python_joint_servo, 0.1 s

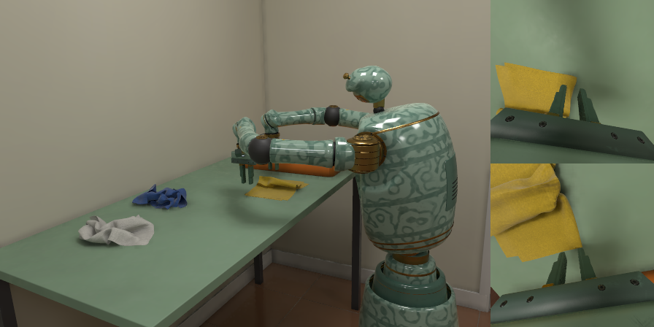R joints 111 18 -94 70 133 -111 -2, 613 -103 59, -1 -1 -100, 100 0 -1, 23. L joints 107 24 -86 76 130 -117 2, 606 131 60, -1 0 -100, 100 1 -1, 23. Torso joints 204. Base. Camera -294 1541 548, 52 -82 -24, -85 -53 -5
right.servo_j([1.940, 0.312, -1.641, 1.227, 2.315, -1.939, -0.032])
right.gripper.move(0.023)
left.servo_j([1.864, 0.414, -1.506, 1.325, 2.273, -2.037, 0.035])
left.gripper.move(0.023)
torso.move(0.204)
base.move(0.000, 0.000, 0.000)

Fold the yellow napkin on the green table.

right.servo_j([1.939, 0.312, -1.641, 1.232, 2.303, -1.934, -0.036])
left.servo_j([1.864, 0.414, -1.507, 1.325, 2.274, -2.037, 0.037])
